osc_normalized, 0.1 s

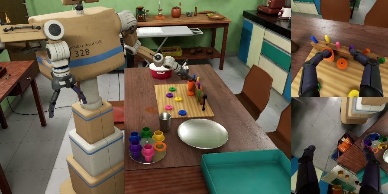R 309 -268 361, 0 0 -100, 0 100 0, 126, tips 0 -74 146, 0 74 147. L 177 715 133, 29 73 -62, 93 -38 0, 54, tips 0 36 146, 0 -35 146. Base. Camera 1178 -628 882, -65 59 -48, 68 74 -2

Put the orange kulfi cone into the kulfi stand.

[0.000, 0.000, 0.000, 0.000, 0.000, 0.000, -1.00, 0.000, 0.000, 0.000, 0.000, 0.000, 0.000, -0.063, 0.049, -0.019, 0.007, 0.002, 0.070, 0.14, 0.000, 0.000, 0.000, 0.000, 0.000, 0.000, 0.000, 0.000, 0.000]
